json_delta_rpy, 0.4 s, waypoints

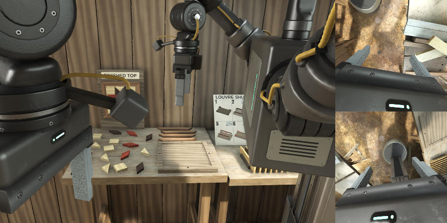R 307 12 456, 1 0 -100, 0 -100 0, 110. L 359 514 454, 1 0 -100, 0 100 0, 110. Base. Camera 205 674 654, 20 -91 -35, -97 -22 2

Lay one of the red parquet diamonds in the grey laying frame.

{"right": {"position": {"x": 10.2, "y": 0.7, "z": -2.9}, "rotation": {"roll": 0.0, "pitch": 0.6, "yaw": 0.0}}, "left": {"position": {"x": 10.1, "y": 0.7, "z": -3.5}, "rotation": {"roll": 0.0, "pitch": 0.6, "yaw": 0.0}}, "base": {"forward": 90.6, "left": -0.1, "turn_left": -0.1}}
